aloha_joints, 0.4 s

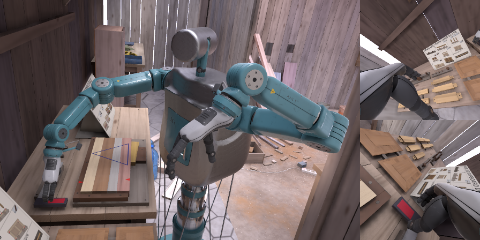R joints 88 14 -111 51 113 -38 -39, 616 -81 76, 8 -15 -98, 42 90 -11, 50, tips 15 14 125, 21 79 126, 4 79 126. L joints 23 104 15 110 101 -82 23, 387 435 445, 0 0 -100, -100 0 0, 96, tips 15 12 123, 21 -106 124, 4 -106 125. Torso joints 374. Base. Camera 726 848 788, -53 -74 -41, -83 54 9
[0.397, 1.813, 0.262, 1.912, 1.765, -1.427, 0.399, 1.00, 0.015, 0.012, 0.123, 0.021, -0.106, 0.124, 0.004, -0.106, 0.125, 1.536, 0.239, -1.938, 0.897, 1.967, -0.671, -0.686, 0.53, 0.015, 0.014, 0.125, 0.021, 0.079, 0.126, 0.004, 0.079, 0.126, 0.374, 0.000, 0.000, 0.000]

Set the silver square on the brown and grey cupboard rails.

[0.397, 1.813, 0.262, 1.912, 1.766, -1.426, 0.398, 1.00, 0.015, 0.012, 0.123, 0.021, -0.106, 0.124, 0.004, -0.106, 0.125, 1.500, 0.224, -1.927, 0.860, 1.962, -0.661, -0.711, 0.52, 0.015, 0.014, 0.125, 0.021, 0.079, 0.126, 0.004, 0.080, 0.125, 0.374, 0.000, 0.000, 0.000]
